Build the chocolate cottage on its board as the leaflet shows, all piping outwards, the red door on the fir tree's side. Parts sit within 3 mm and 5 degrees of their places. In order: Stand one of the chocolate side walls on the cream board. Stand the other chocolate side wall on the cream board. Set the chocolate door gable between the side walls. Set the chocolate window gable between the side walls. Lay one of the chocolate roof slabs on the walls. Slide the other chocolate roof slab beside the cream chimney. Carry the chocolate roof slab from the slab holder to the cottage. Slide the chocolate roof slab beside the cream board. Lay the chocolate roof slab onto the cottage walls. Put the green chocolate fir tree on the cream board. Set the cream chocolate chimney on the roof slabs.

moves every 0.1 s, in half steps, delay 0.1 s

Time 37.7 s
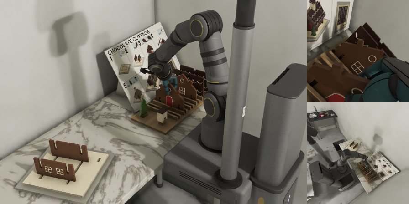C531 R512705608500600500562500579007t513530605i518550606m503550605e538606544

Ri500498500m501498500
Rt499504499i500497500m501497500
Rt499505498i500496499m501496499
Rt499506497i500495498m500495498
Rt499507497
Rt500509497i500496498m499496497
hold
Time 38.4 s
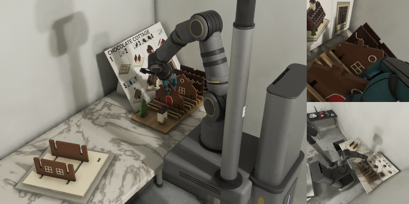C531 R512705608500600500562500579004t513530604i518547605m504547605e538606544

hold
R501486501
R501472501
R500448500
R497430497
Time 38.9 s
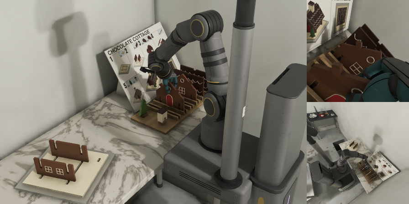C531 R512702608500600500562500579004t513531604i518547605m503547605e539605543

R481410482500492500500
R465400461500480500500
R439402433500456500500
R422414411500436500500
R408430394500422500500
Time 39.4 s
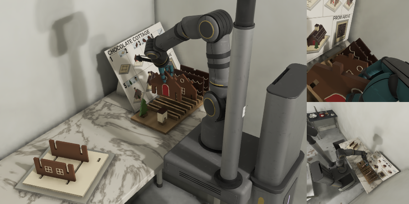C531 R506685602500600501551500586004t513531604i518548605m503547604e544601532

R399446383500414500500
R395458379499410501500
R392468376499408501500
R390476375499408501500
R390482375499408501500
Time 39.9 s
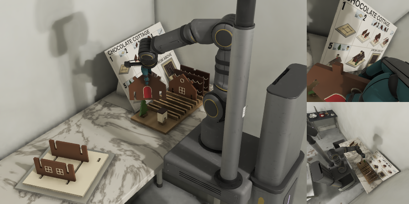C531 R486676579499600501496499600004t513531604i518548605m503547604e552600516

R389486373499408501500
R389490373499408501500
R389494373499408501500
R389498373499410501500
R387500375497410503500
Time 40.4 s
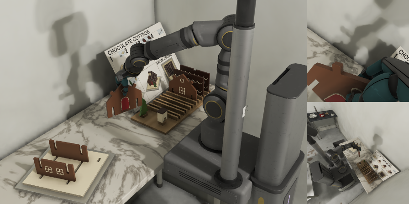C531 R464674554499600500439499579004t513531604i518548605m503547604e555601515

R387504375497412503500
R387508375497422503500
R389512373497436503500
R389516373499458501500
R390520375497476500500
